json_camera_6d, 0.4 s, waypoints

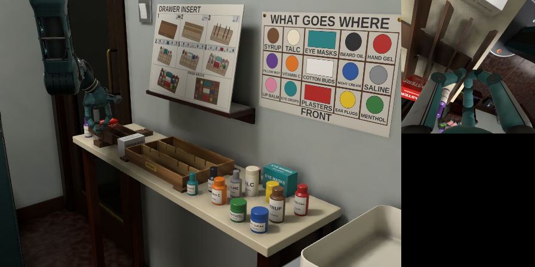R -372 -14 1532, 1 95 31, -78 20 -60, 0, tips 0 -12 153, 6 3 151, -6 3 152. Base. Camera 1335, -1 -95 -31
{"arm": {"position": [-0.372, -0.014, 1.532], "rotation": [0.631, 0.231, -0.741, -0.776, 0.200, -0.598], "gripper": 0.000, "thumb": [0.000, -0.012, 0.153], "index": [0.006, 0.003, 0.151], "middle": [-0.006, 0.003, 0.152]}, "base": [0.000, 0.000, 0.000]}

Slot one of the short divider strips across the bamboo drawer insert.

{"arm": {"position": [-0.328, -0.083, 1.473], "rotation": [0.388, 0.329, -0.861, -0.921, 0.122, -0.369], "gripper": 0.019, "thumb": [0.000, 0.012, 0.139], "index": [-0.018, -0.010, 0.133], "middle": [0.018, -0.010, 0.133]}, "base": [0.000, 0.000, 0.000]}
